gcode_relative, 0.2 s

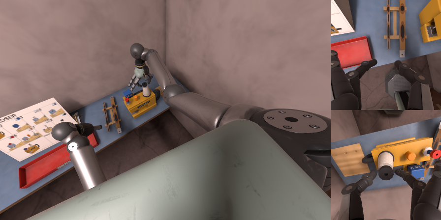R 693 -129 275, 0 0 -100, -8 100 0, 43, tips 0 -31 145, 23 103 129, 0 30 147, -23 102 129. L 526 266 203, 41 -4 -91, -10 -99 0, 40, tips 0 30 145, 23 -102 129, 0 -28 146, -23 -103 129. Base. Camera 118 -28 842, 47 -22 -85, -41 -91 0

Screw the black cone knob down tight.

T1 G91 G1 X0.4 Y-0.3 Z0.4 A0.0 B-0.1 C25.1 S43.5
T2 G91 G1 X0.0 Y0.0 Z0.0 A0.0 B0.0 C0.0 S40.7
